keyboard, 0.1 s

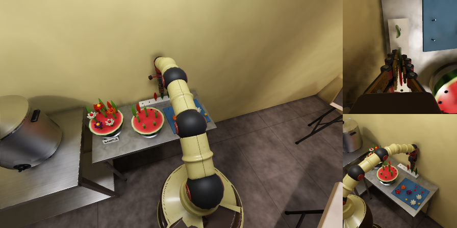R -78 851 862, 0 100 0, 30 0 -95, 6. Camera 982, 0 81 59, 100 0 0

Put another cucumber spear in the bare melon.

> r3 x6
